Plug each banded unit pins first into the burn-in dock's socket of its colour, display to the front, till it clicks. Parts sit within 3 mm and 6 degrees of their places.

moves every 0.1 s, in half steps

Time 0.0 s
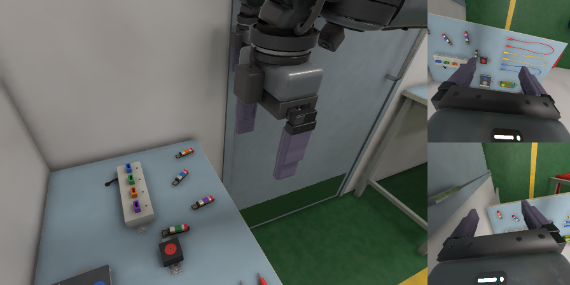C538 R520569423500600500540500408094e602522460 L516554319500600500540500408094e605508337

hold
B500505502
B499518508
B498533515
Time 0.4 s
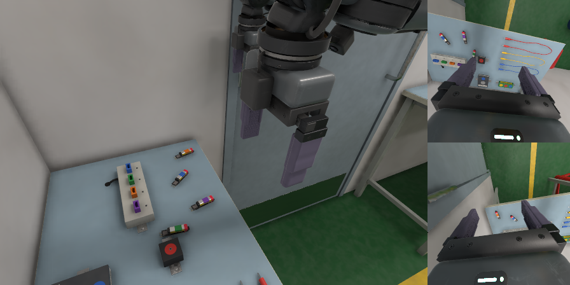C538 R522569417500600500542500409094e603522457 L520554314500600500542500409094e607508334

B497541518
B497537516
B498524511
hold
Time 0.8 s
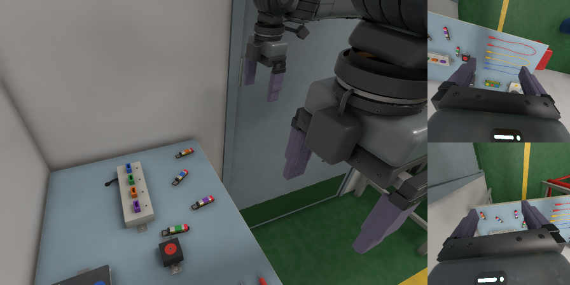C538 R529570399500600500546500411094e608522442 L531554295500600500546500411094e617508319

hold
hold
hold
hold
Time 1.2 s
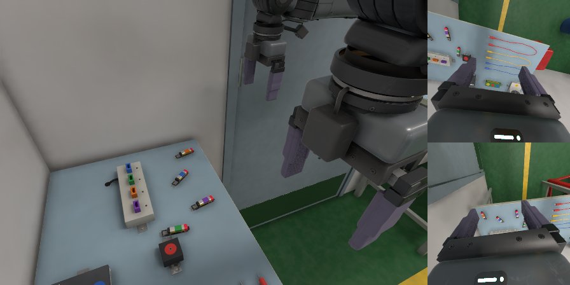C538 R528569400500600500545500411094e608522442 L530554297500600500545500411094e617508319

hold
R493500502500500500460 L483498494494506506460
R486500504499500502460 L464494488487514514460
R477498505499498502460 L441488482479522524460
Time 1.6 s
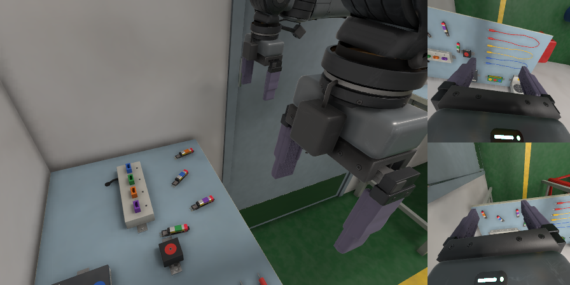C538 R526569401499600500546500411085e607522442 L525553295492600493539497408094e617508318

R475498506499498502500 L423484478474530531500
R466498507501498504460 L411476476469536536460
R458498511501498504500 L407470481464540536460
R452496515499498504500 L408466485462542538500
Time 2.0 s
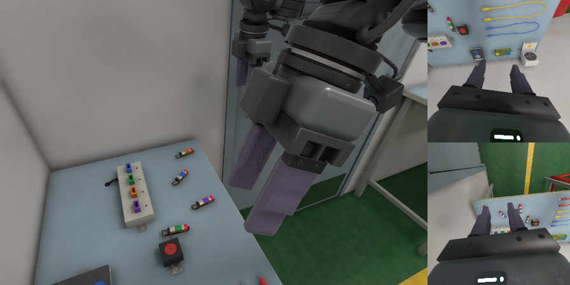C538 R518569403497600500547501412038e603522440 L505548290463590476515480403054e616505311

R447494513498496506500 L412462491462542538500
R444494515498496506500 L420460500462544536500
R441492518498496506500 L424456506461544533500
R442490516498496506500 L430456512459544532500
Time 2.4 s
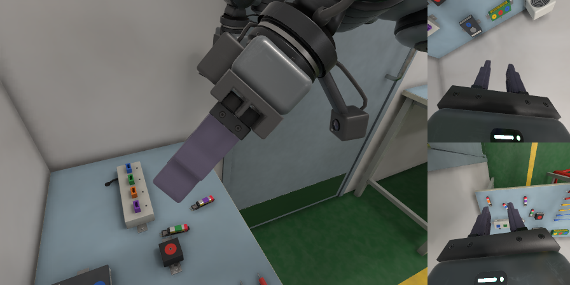C538 R505567407493600498550502413038e596521437 L488539291433568470493454412035e615501301

R442490516497496508500 L438458521460544531500
R442488516495496507500 L448462527460546531500
R442488516496496505500 L455462533460546531500
R445488513496496505500 L464466536460546529500
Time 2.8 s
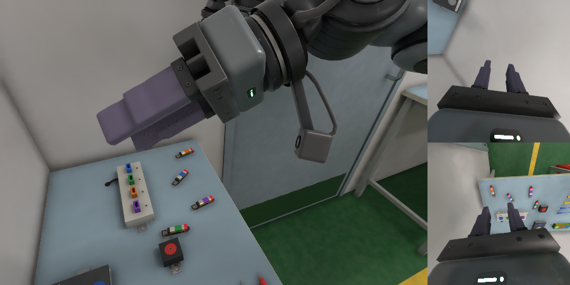C538 R492565410489599495552501415038e587519434 L477530297412542480480426435035e614497294

R447488513495496507500 L473468541460546529500
R454488512495496507500 L485476543459544528500
R461490510496496505500 L494480549459546528500
R466490507497496503500 L506486549461546527500
